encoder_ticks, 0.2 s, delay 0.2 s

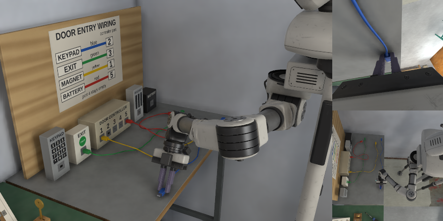R joints -89 99 106 135 -66 -96 -141, 539 250 15, -3 51 -86, -100 -5 1, 15. Torso joints 652. Base. Camera 84 1038 692, 45 -80 -40, -87 -49 0
1039,3178,3253,3581,1298,957,449,15,652,0,0,2048

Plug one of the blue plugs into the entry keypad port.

1032,3202,3220,3582,1270,962,483,0,651,0,0,2048
